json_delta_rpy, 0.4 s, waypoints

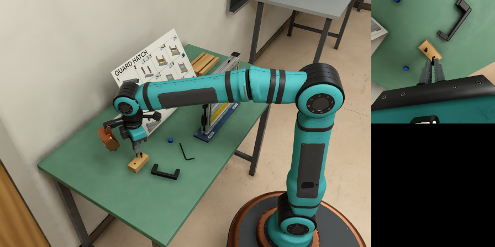R 619 262 104, 0 0 -100, -90 44 0, 8. Camera 17 824 977, 41 -60 -68, -82 -57 0

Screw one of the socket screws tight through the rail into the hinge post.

{"arm": {"position": {"x": -39.6, "y": -81.9, "z": 106.0}, "rotation": {"roll": -0.2, "pitch": 0.1, "yaw": 30.4}, "grip": 0.00}}
